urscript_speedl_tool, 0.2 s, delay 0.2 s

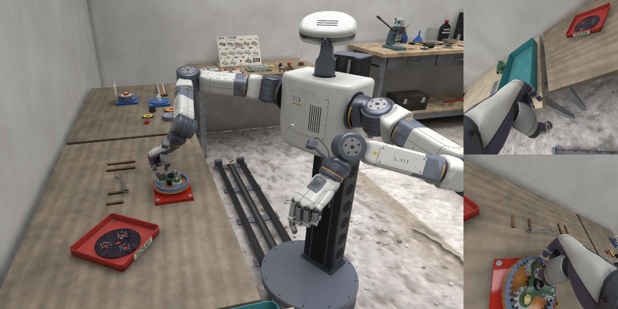R -269 625 1130, 0 100 -1, -94 1 33, 2, tips 14 33 124, 16 57 125, 7 45 63, -10 43 56, -22 42 51. L 180 543 714, 0 100 0, 84 0 54, 32, tips 15 -14 124, 15 -79 126, 6 -43 74, -9 -40 66, -21 -39 60. Base. Camera 705, 0 44 90, 100 1 0

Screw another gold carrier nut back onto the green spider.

speedl(in_tool([-0.004, -0.001, 0.001, 0.01, 0.02, 2.11]), a=5) # right
rq_move(255) # right
set_thumb([0.006, 0.001, -0.001]) # right
set_index([0.001, 0.005, -0.002]) # right
set_middle([0.000, 0.000, 0.000]) # right
set_ring([0.000, 0.000, 0.000]) # right
set_little([0.000, 0.000, 0.000]) # right
speedl(in_tool([0.000, 0.000, 0.000, 0.00, 0.00, 0.00]), a=5) # left
rq_move(170) # left
set_thumb([0.000, 0.000, 0.000]) # left
set_index([0.000, 0.000, 0.000]) # left
set_middle([0.000, 0.000, 0.000]) # left
set_ring([0.000, 0.000, 0.000]) # left
set_little([0.000, 0.000, 0.000]) # left
set_base([0.000, 0.000, 0.00])
